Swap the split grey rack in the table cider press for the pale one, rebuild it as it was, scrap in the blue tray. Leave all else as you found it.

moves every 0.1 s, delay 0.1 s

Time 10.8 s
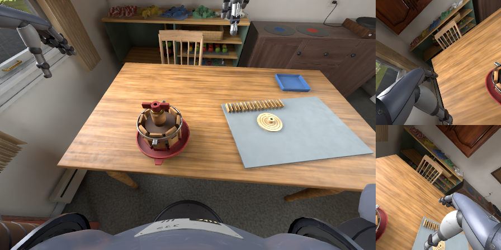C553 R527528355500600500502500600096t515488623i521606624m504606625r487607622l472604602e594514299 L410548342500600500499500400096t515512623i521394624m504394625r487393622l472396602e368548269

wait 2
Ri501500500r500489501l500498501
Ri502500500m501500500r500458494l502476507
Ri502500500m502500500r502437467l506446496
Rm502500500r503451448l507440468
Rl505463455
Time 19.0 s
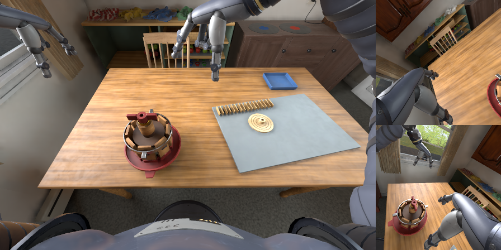C553 R504540323476596484427493568096t515488623i523606624m506606625r490540566l479539560e603536302 L410548342500600500499500400096t515512623i523394624m506394625r490460566l478461559e368548269

R501501497
hold
hold
R500500500
Lt500498501i500504501m500502500
R501504498 L504501499500501500500t500495501i500507501m500505500
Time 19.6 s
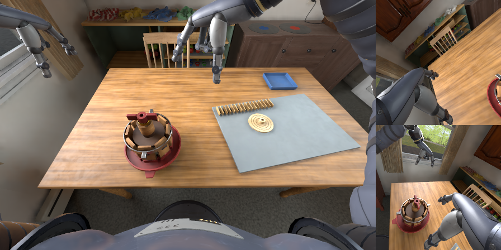C553 R505541322476595482427495568096t515488623i523606624m506606625r490540566l479539560e603536302 L410548342500600500499500400096t515512623i523395624m506394625r490460566l478461559e368548269

R503509496 L510503499500503500500t500496501
R507519492 L521507499500505500500t500495501m500505500
R510528489 L531511498500508500500t500493501i500502500r500500499
R511534487 L539514497500510500500t500498500i501500500r500500499
R512536486500500499500 L544515497500511500500r501500500
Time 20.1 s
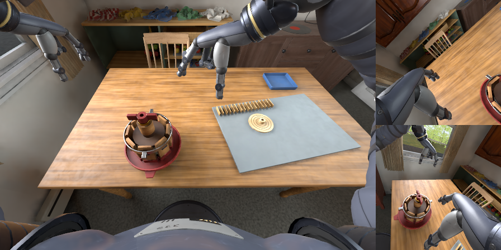C553 R508551318476595482427495568096t515488623i523606624m506606625r490540566l479539560e608541299 L421552341500600500489500401087t515503625i523402625m506401625r490460566l478461559e369549271

R510531487 L546517497500512500500t500502500r500500501
R508525490 L547517496500513500500
R505517493 L546517496500513500500
R503510496 L546516496500512499500e515506522
R502505498 L542517497500511499500e515505520
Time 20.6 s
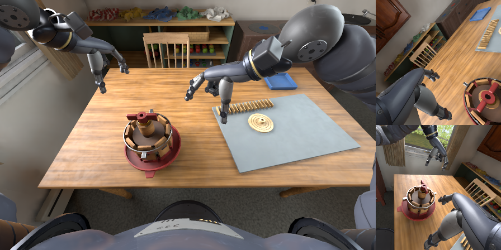C553 R512565312477596482427495568096t515488623i523606624m506606625r490540566l479539560e615550293 L446562339499600500466500406089t515505625i524402625m506401625r490460567l478461559e375553283

L537519497500510500500e513507517
L526520498500507500500
L515521499500504499500
L506517499
L501511499
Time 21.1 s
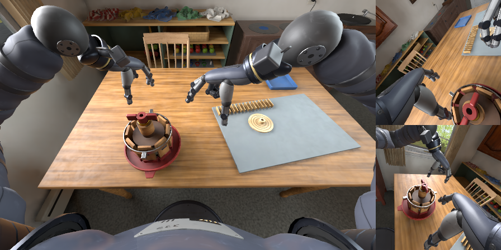C553 R513566312477596482427495568096t515488623i523606624m506606625r490540566l479539560e616550292 L461572338500600500453500412089t515505625i524402625m506401625r490460567l478461559e381557290

L499505500500500500500
L500502500
hold
hold
L501506501
L502513501
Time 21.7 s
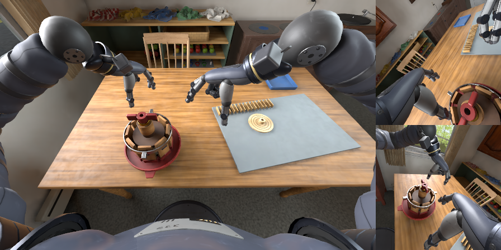C553 R513566312477596482427495568096t515488623i523606624m506606625r490540566l479539560e616550292 L461575338500600500453500412089t515505625i524402625m506401625r490460567l478461559e381559290

L500517500
L498517497
L495510492
L494503487
L495500485
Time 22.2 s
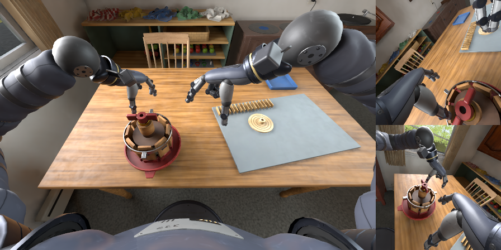C553 R513566312477596482427495568096t515488623i523606624m506606625r490540566l479539560e616550292 L461582337500600500453500412089t515505625i524402625m506401625r490460567l478461559e379562287

L498500484
L502501479t501506498
L509501475t504512497
L521501474t508517497
L533500480t509515498
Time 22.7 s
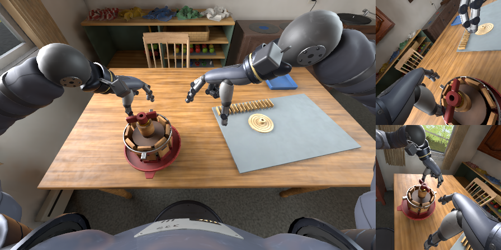C553 R513566312477596482427495568096t515488623i523606624m506606625r490540566l479539560e616550292 L461582328500600500453500412080t509496625i524402625m506401625r490460567l478461559e377561283

L538499499t506509498
L535499518500500501500t505504499
L520500532t503500500
L502499537t501497501e507498507
L483499532t499495502
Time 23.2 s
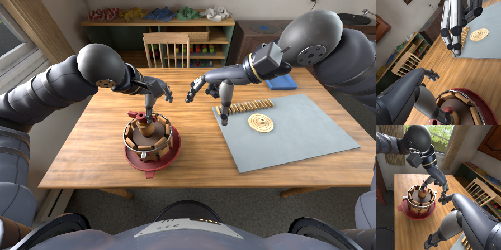C553 R512566312477596482427495568096t515488623i523606624m506606625r490540566l479539560e616550292 L477582331499600500453499412096t519513622i524402625m506401625r490460567l478461559e391562299

L469499522t497494502
L462500504t495494502
L464500486t493495501
L477499471t494497500
L493499462500500500500t495500499
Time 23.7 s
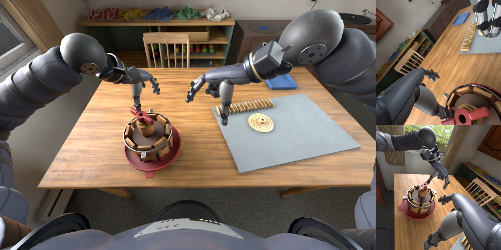C553 R513565312477596482427495568096t515488623i523606624m506606625r490540566l479539560e616550292 L463581338500600500453500412087t518503625i524402625m506401625r490460567l478461559e381561289

L513500465t497503499
L528499475t500504499
L537499493t502504499
L537500511t503503500
L526499527t504501500e525499525
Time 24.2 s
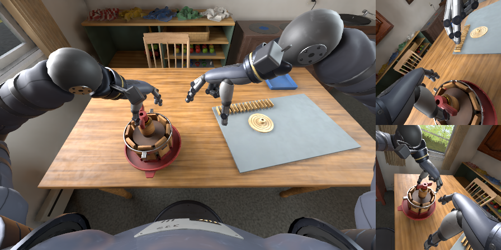C553 R513565312477596482427495568096t515488623i523606624m506606625r490540566l479539560e616550293 L470581324500600500453500412089t511505624i524402625m506401625r490460567l478461559e384561293

L510499536t504499501e513498512
L490499535t503497501
L474500527t501496501
L464500511t499496501
L462499493t497497501
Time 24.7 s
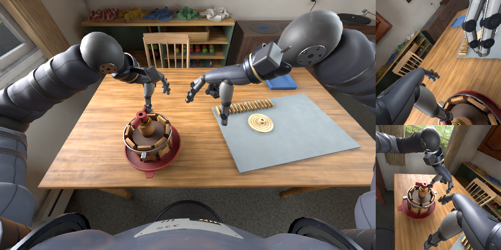C553 R512566312477596482427495568096t515488623i523606624m506606625r490540566l479539560e616550292 L472581340499600500453499412090t519507624i524402625m506401625r490460567l478461559e388561297

L472499476t496499500
L487499464t496501499
L506500463t497503499
L522500470t499504499
L535499486t501504499
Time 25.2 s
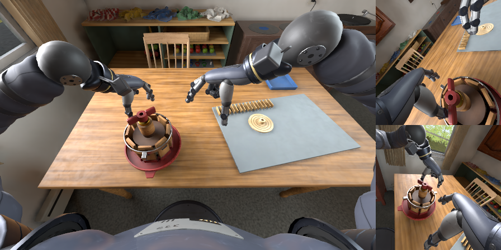C553 R513566312477596482427495568096t515488623i523606624m506606625r490540566l479539560e616550293 L462580328500600500453500412085t513501625i524402625m506401625r490460567l478461559e378560285

L539499503t502503499
L531499521t503502500e528497529
L517499533t503500501e520498518
L497499537t503498501e505501504
L480500532t501496501
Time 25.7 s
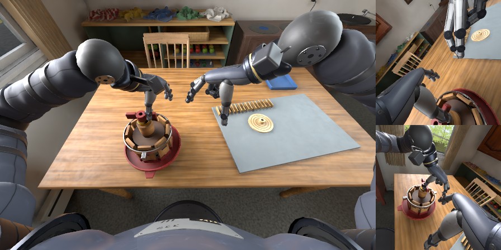C553 R512566312477596482427495568096t515488623i523606624m506606625r490540566l479539560e616550292 L477580332499600500453499412093t515509623i524402625m506401625r490460567l478461559e391560300

L467500518t499495501
R499500500 L462500500t498496501
L467499481t496498500
L479499468
L499499463t496502499
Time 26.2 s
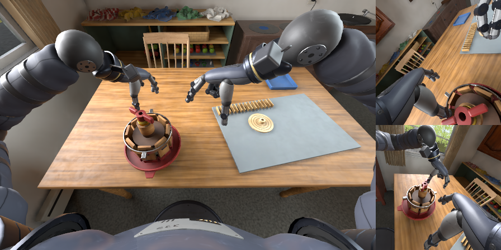C553 R512565312477596482427495568096t515488623i523606624m506606625r490540566l479539560e616550292 L462580337500600500454500411085t517501625i524402625m506401625r490460567l478461559e380560288

L517499466t498504499
L531499480t500504499
L538499496t502504500
L534500515t503502500e531499532
L524499529t504500500r500500499e524498523
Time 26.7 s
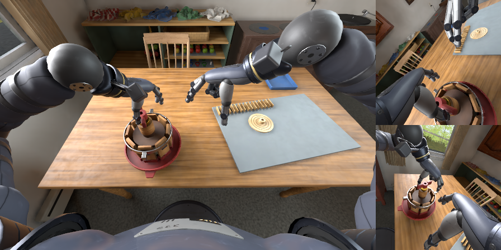C553 R512565312477596482427495568096t515488623i523606624m506606625r490540566l479539560e616550293 L471579324500600500453500412090t511506624i524402625m506401625r490460567l478461559e385560294

L505499536t504498501
L487500535t502497501
L471499524t500496501
L463499509t499496501
L465500493t497497500
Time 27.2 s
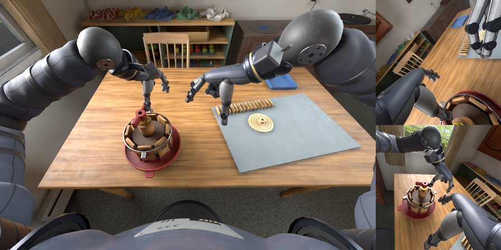C553 R512565312477596482427495568096t515488623i523606624m506606625r490540566l479539560e616550292 L471579340499600499453499412090t519506624i524402625m506401625r490460566l478461559e388560297

L474500481t496499500
L487500473
L498499469t497503499
L513500469t498504499
L526500474
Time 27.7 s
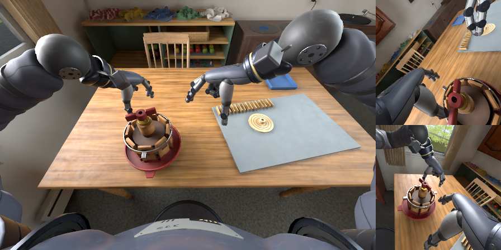C553 R512565312477596482427495568096t515488623i523606624m506606625r490540566l479539560e616550292 L460579330500600500453500412086t515502625i524402625m506401625r490460566l478461559e377559285

L531500487t500503500
L529500499t501502500e522497526
L520500505
L511500505t502499500
L505500502
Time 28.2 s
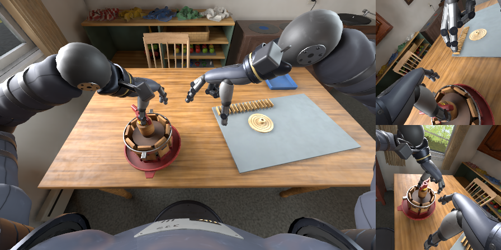C553 R512566312477596482427495568096t515488623i523606624m506606625r490540566l479539560e616550292 L474579324499600500453500412090t513507624i524402625m506401625r490460566l478461559e386559296

hold
Lt501499500
hold
L499499500t501499500i500504500m500504500
L496500499500501500500t500499500i500512500m500512500
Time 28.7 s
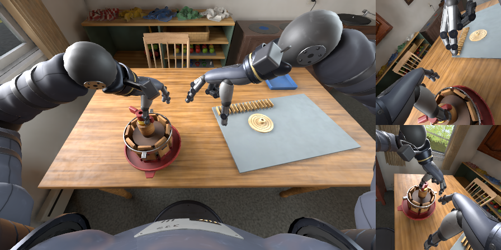C553 R512566312477596482427495568096t515488623i523606624m506606625r490540566l479539560e616550292 L475579325500600500453500412089t515506624i524402625m506401625r490460566l478461559e388559297

L492500498i500512500m500512500
L485501495500502500500i500512500m500512500
L480501493500504500500i500512500m500512500
L480501493500504500500t500494501i500501500m500501500
L483500494500503499500t501477501i499506500m500506499r500500498l500500499
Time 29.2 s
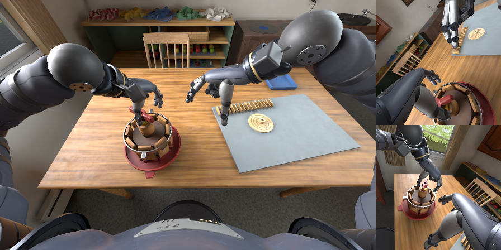C553 R512566312477596482427495568096t515488623i523606624m506606625r490540566l479539560e616550292 L469579323499600500450500413071t515504624i524419626m506418625r490460566l478461559e382559290

L488500496t500492500i500504500m500505500r500500501l501500500
L493501498500501500500t500492499m500505500r500500501
L497500499t500492499m500502500l500500501
Lt500485499i499508499m500507499r500500499l500500499
Lt500498500i499500500m501501500r500499500l500500501
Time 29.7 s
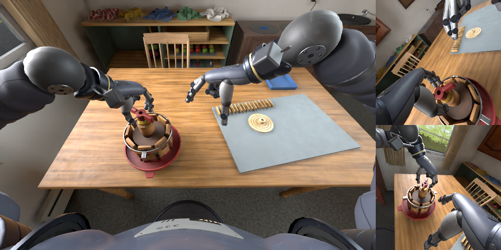C553 R512566312477596482427495568096t515488623i523606624m506606625r490540566l479539560e616550292 L463580321500600500447500415049t515488624i524425626m506424625r490460566l479461559e376559283

Lt500496500i500501500m500501500r500499500l501500500
Rt500504501i500493501m500496500 Li500503500m500503500r500500501l500500501
Rt500512501i500485501m500488500 Lt500496500m500504500
Ri500486501m500488500 Lt500496500i500505500m500504500
Rt500512500i501495500m500488500 Lt500496500i500504500m500504500
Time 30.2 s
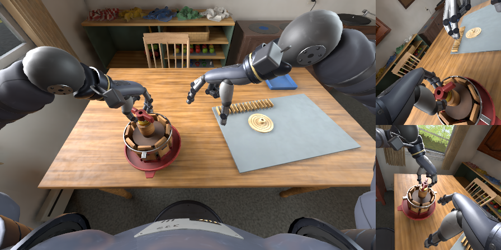C553 R512566312477596482427495568091t515493624i523597626m506601625r490540566l479539560e616550292 L463579321500600500447500415034t515479624i523431625m506430625r490460567l479461560e376559283

Rt500505500i501497500m500495500 Lt500496500i500504500m500504500
Rt500505500m500495500 Lt500501500i500505500m500504500
Rt500507500i500497500m500498500l500500499 Li500505500m500504500
Rt500502500i500499500 Li500499500m500504500
Li500498500m500504500
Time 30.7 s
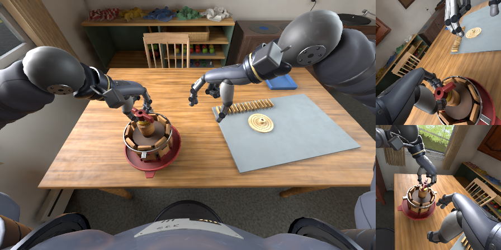C553 R512566312477596482427495568068t515506624i524589626m506589625r490540566l478539560e616550292 L463579321500600500447500415027t515478624i524436626m506435625r490460567l478461560e376559283

Rt500498500 Lt500494499i500504499m500501499r500500499l500500499
Rl501500501 Lt501486497i499509498m500504498r500500497l501500497
Li499508498
R499500500 L500499500t501486497i499507498m500506498r500500497l501499497
R494501501 L500494500t501485497i499508498r500500497l501500497
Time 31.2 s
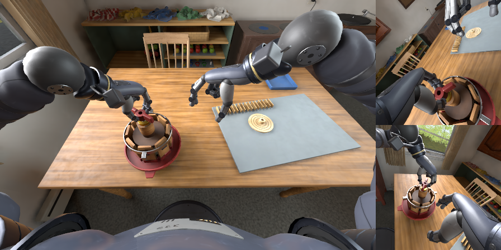C553 R512566312477596482427495568068t515506624i524588626m506589625r490540566l479539560e616550292 L463579321500600500447500415024t515476624i524437625m506436625r490460564l479461557e376559283

R487503502 L499489501r500500497l500500498
R474506504 L494483505t501486497m500507497r500500497l500500498
R462508507 L487481512r500500497l500500498
R454510508e462497529 L476490522500499500500t501484496i498509497m499508497l500499498
R450511509 L468503529500498500500t502482495i498510496m499509496r500499497l500499498
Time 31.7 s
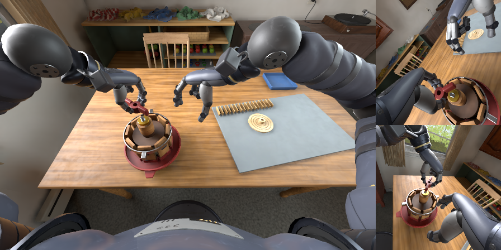C553 R499569315477596482426495568068t515506624i524588626m506589625r490540566l479539560e606551301 L459572325500600501447500415024t515476624i524437626m507437625r490460559l479460553e375556283

R448512509 L464512532500497500500t502480494i498511496
R448512508 L464518532500497500500l500499499
R450513508 L468526529500497500500r499499499l500499499
R453515508 L473533526
R465524506 L477539522501498500500
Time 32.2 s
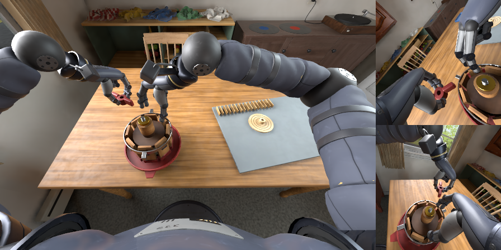C553 R471575320478596481426496568068t515506624i524588626m506589625r490540566l479539560e581551314 L441583342500600499452500412023t515476624i524437625m506437625r490459557l478459551e370559273

R480533504e484515503 L479543519501497500500r500498499
R492534502 L481544517501497501500e498508492
R499529500 L483543517500497501500e499506495
R501520499 L482543517500497500500
R501512499 L482545516
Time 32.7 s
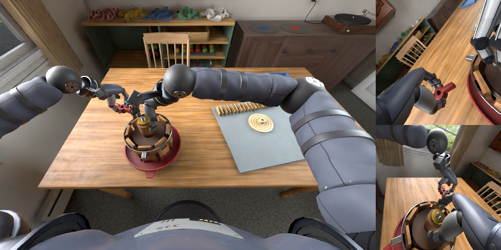C553 R463591321477596482427496568068t515506624i524588626m506589625r490540566l479539560e572558316 L429607352500600499456499410023t515476624i524437625m506437625r490457556l478458551e369564268

R500505500 L483542515501498500500
L486539513501498500500
R501500500 L491533509
L496526504500499500500
L499518501
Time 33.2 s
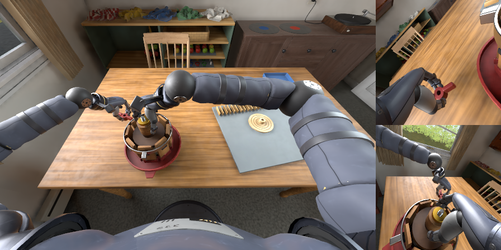C553 R463594321477596482427495568068t515506624i524588626m506589625r490540566l479539560e573560315 L422629359500600500458500409023t515476624i524437625m506437625r490457556l478458551e371571269

L500510500
L500504500
hold
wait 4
L501498500
hold
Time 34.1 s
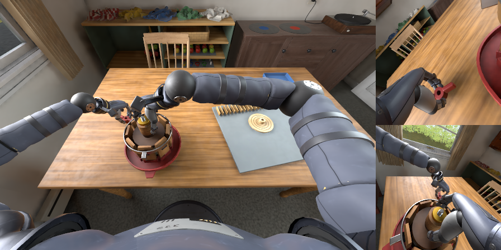C553 R463593321477596482427495568068t515506624i524588626m506589625r490540566l479539560e573560315 L422633359500600500459500409023t515476624i524437625m506437625r490457556l478458551e372573269

hold
hold
R500505500 L500500499500500499500
R501509500500501501500 L500501499499500498500
R501510500 L500503499499500498500
R500508499 L501505499499500498500
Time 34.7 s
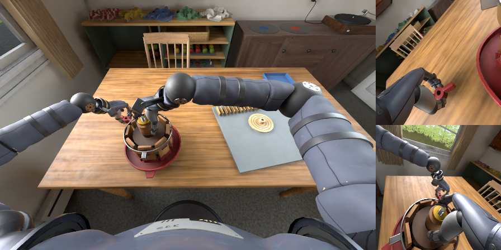C553 R463595321476596482427495568068t515506624i524588626m506589625r490540566l479539560e573562315 L422633359502600499459500409023t515476624i524437625m506437625r490457556l478458551e372573269

R500504499 L501506499
L500504499
L500502500
L500500500
R500500500
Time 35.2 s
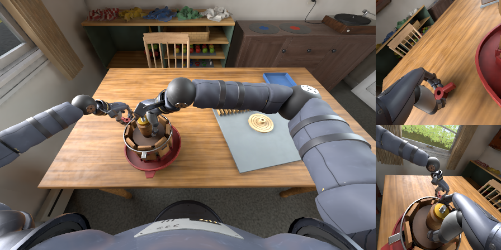C553 R463598321476595482427495568068t515506624i524588626m506589625r490540566l479539560e573563315 L422636359504600498459500409023t515476624i524437625m506437625r490457556l478458551e372574269

hold
Rt500505500i500497500m500496500 Lt501485497i499508498m500506498
Ri500496500m500495500 Lt500495499i500503499m500502499
Rt500505500i500496500m500495500 Lt500501500i500499500m500499500
Rt500505500i500496500m500495500 Lt500502500i500498500m500498500
Ri500495500m500495500 Lt500503500i500497500m500497500
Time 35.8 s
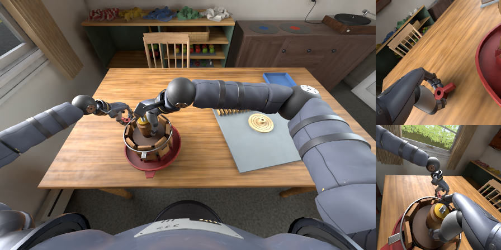C553 R463598321476595482427495568058t515511624i524584626m506584625r490540566l479539560e573563315 L422636359503600498459500409027t515477624i524436625m506435625r490457556l478458551e372574269

Rt500504500i500495500m500495500 Lt500503500i500496500m500496500
Rt500504500i500495500m500495500 Lt500510500i500486500m500487500r500502504l500500503
Ri500495500m500495500 Lt500515500i500480500m500481500r500501504l500501503
Rt500499500i500495500m500495500 Lt500511500r500502507l501502506
Rt499500500i500499500m500499500 Lr500500504l500501503
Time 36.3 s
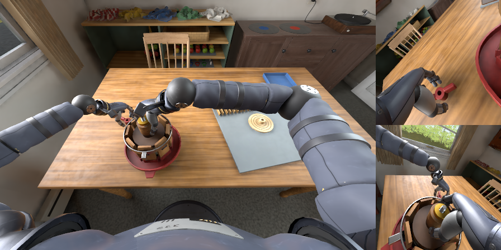C553 R463598321476595482427495568048t515515624i524577626m506577626r490540566l479539560e573563315 L422635359503600498459500409057t515490624i524418626m506419625r490458559l478459554e372574269

Rt500507499i499498499m500498499r500501499l500500499 Lr500499503l500500503
Rt501514498i499496499m500496498r500500497l500500497 Lr500500502l500500502
R501499500t501517498i499494499m500494498
R500494500t501515498r500500497l501500497 L500494500
R500487500i499492499m500492498r500500497l501501497 L500486499r500501501l501500501
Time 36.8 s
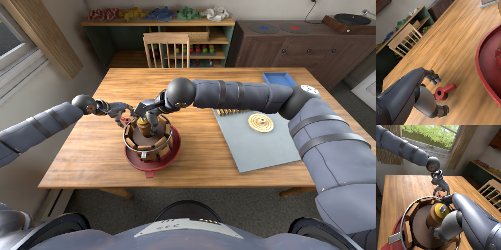C553 R463598321476595482427495568045t515516624i524576625m506577625r490540563l479539557e573563315 L422635359503600498459500409064t515493624i524414625m506414625r490459564l478460558e372574269

R500476500r500500497 L502473498
R500465499r500500497l500500498 L506462494500501499500r500501501l501501501
R501459499r500500497l500500498 L514458487499504497500r500500501
R503458500 L521459480498506495500
R512468503t500515498r500501498l500501498 L525461476498507494500
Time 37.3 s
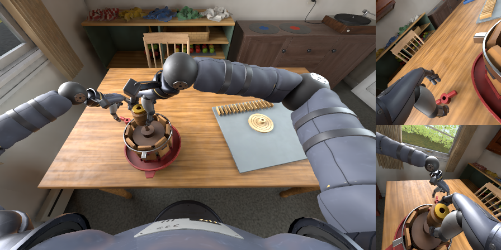C553 R463581321476595482427494568045t516516624i524576625m506576625r491540559l479540553e572555316 L427618355506600497456501410064t515493624i524414625m506414625r490460566l479461560e370569268

R524481506 L527463474498507493500e495487494
R537499510 L529464473498508494500e496487496
R546514511r499501499l500501499 L530465473498508494500
R547525511 L530467473497507493500
R543530511e542518479 L531469472497507493500
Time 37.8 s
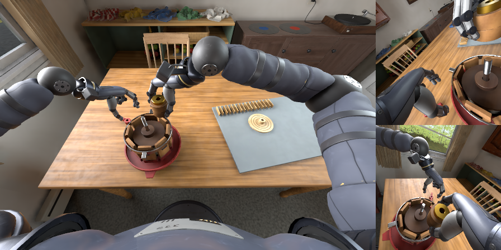C553 R481579325476595482427494568045t515516624i524576625m506576625r490541557l479541551e586554312 L442598340517598493444504417064t515493624i524414625m506414625r490460566l479461560e367563265

R540534510i500493499r500502499e539517477 L531470471498508493500
R539536509 L531472471498508494500
R538536509 L529477473498507494500
R539536510 L526486476498506495500
R539536510 L517506484498504496500
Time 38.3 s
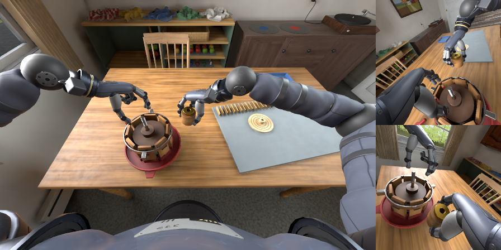C553 R503598331476595482427494568045t515516624i524576625m506576625r490543556l478542551e606564299 L459583325527595486434508426064t515493624i524414625m506414625r490460566l479461560e368561267

R538536510 L509526491
R538536510 L503532496
R538535510 L500529499
R536535509 L500521500
R532534508e511506483 L500512500
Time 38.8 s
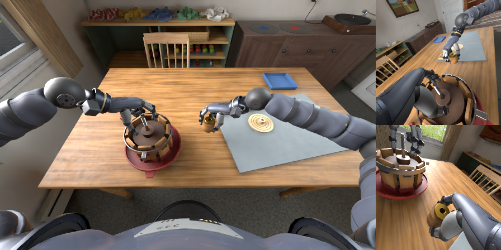C553 R524618336476595482427495568045t515516624i524576625m506576625r490543556l478542551e619571285 L463596321529594484432508427064t515493624i524414625m506414625r490460566l479461560e368564265

R522531505e505506490 L500505500
R512527502e501506495 L499502500
R505519501
R501511501t502515498
R500505500
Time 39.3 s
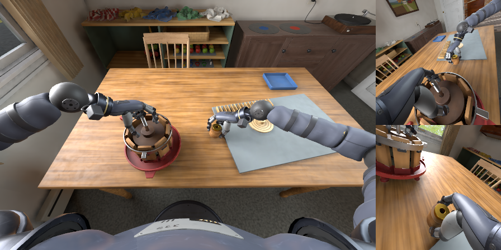C553 R533633338476595482427495568045t515516624i524576625m506576625r490543556l478542551e622575279 L463598321529594484432509427064t515493624i524414625m506414625r490460566l479461560e368565265

hold
hold
hold
R499501500500500499500 L500505500
R498502500499500498500 L500510501500500499500
R498504499499499498500 L500511501
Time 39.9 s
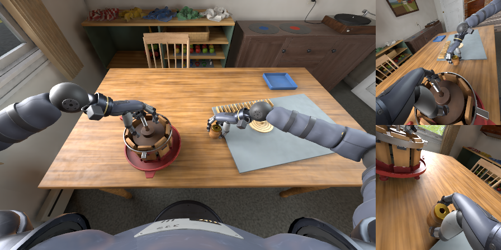C553 R533634338477596482427495568045t516516624i524576625m506576625r490543556l478542551e621575280 L463599321529594484432509427064t515493624i524414625m506414625r490460566l479461560e368565265

R499506499499499498500 L499509500
R500506500 L500505499
R500504500
R500502500
hold
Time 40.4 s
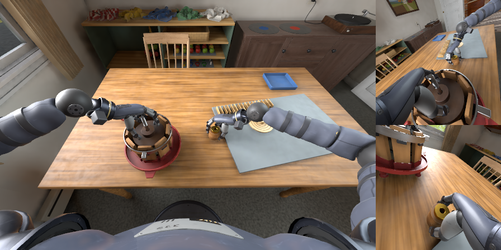C553 R532637338479596480426498568045t516516624i524576625m506576625r490543556l478542551e620576281 L463603321530594484432509427064t515493624i524414625m506414625r490460566l479461560e368566264

hold
Lt500499500
hold
L500501500
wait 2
R500500500t500508499i499497499m500496499 Lt500494500i500505500m500505500
Rt500501500i500499500m500499500
Rt500499500i500502500m500502500 Li500505500m500505500
